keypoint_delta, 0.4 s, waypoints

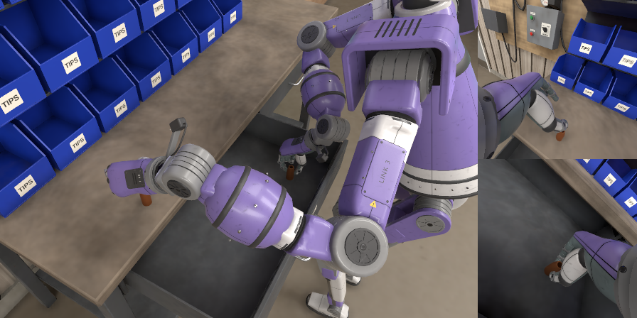R 165 854 760, 7 100 1, -91 6 41, 8, tips 15 31 124, 15 64 125, 6 44 70, -10 40 62. L -219 566 502, -19 71 68, 97 2 25, 30, tips 15 -16 124, 15 -78 125, 6 -43 74, -10 -40 66. Camera 890, 0 73 69, 100 0 0

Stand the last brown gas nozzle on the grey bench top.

R494463504493500503508499496t502515495i502485495m500500496r500501496 L500500500496500499504500501t500500500i500500500m500500499r500500500
